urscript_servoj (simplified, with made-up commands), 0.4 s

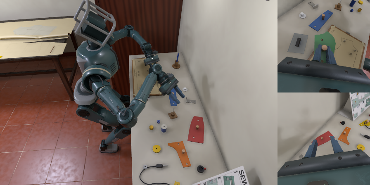R joints 79 60 -61 118 -143 109 78, 511 -372 231, 60 -54 -59, -66 -75 1, 44. L joints 75 53 -84 121 -100 43 -2, 433 51 78, 27 -68 -68, -94 -35 -1, 16. Torso joints 257. Base. Camera 277 -1022 979, 1 69 -72, 100 -6 -5
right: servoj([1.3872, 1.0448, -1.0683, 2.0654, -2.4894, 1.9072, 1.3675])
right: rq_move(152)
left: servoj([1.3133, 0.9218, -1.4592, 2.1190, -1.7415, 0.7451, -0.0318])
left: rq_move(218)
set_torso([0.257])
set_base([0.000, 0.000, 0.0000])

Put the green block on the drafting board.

left: servoj([1.2834, 0.9747, -1.4190, 2.1014, -1.3772, 0.8220, -0.5403])
left: rq_move(254)
